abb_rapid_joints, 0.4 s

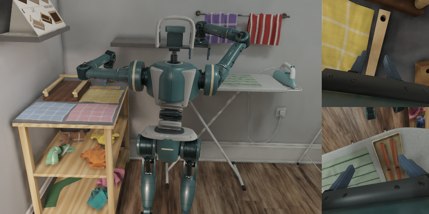R joints 143 35 -111 97 -47 97 -123, 389 -150 251, 0 0 -100, 0 100 0, 110. L joints 60 87 -51 107 -100 105 115, 360 501 37, -4 21 -98, 99 13 -1, 44. Torso joints 244. Base. Camera -1487 -74 660, 92 8 -39, 10 -99 3
T_ROB_R: MoveAbsJ [143.4,34.5,-111.3,96.9,-46.6,97.2,-123.2], vmax, fine, tool0;
T_ROB_R: g_MoveTo 110.0;
T_ROB_L: MoveAbsJ [60.1,87.4,-51.5,107.3,-99.6,104.6,114.9], vmax, fine, tool0;
T_ROB_L: g_MoveTo 43.8;
Set_torso [243.7];
Set_base [0.0,0.0,0.0];

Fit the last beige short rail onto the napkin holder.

T_ROB_L: MoveAbsJ [59.8,87.4,-51.7,107.3,-99.8,103.9,115.1], vmax, fine, tool0;
Set_base [0.0,0.1,0.0];
